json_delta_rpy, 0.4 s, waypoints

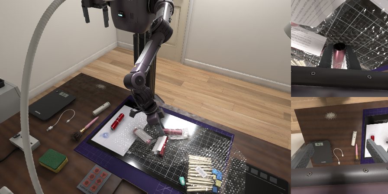R 442 39 417, 0 0 -100, 0 100 0, 110. L 587 493 29, -8 46 -89, -90 -41 -13, 25. Camera 1142 709 716, -68 -38 -63, -50 87 1

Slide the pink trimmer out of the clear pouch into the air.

{"right": {"position": {"x": -0.1, "y": -0.2, "z": 0.2}, "rotation": {"roll": 0.1, "pitch": -0.1, "yaw": 0.0}}, "left": {"position": {"x": 0.1, "y": -0.1, "z": 4.0}, "rotation": {"roll": -1.2, "pitch": -0.6, "yaw": 0.4}, "grip": 0.00}}
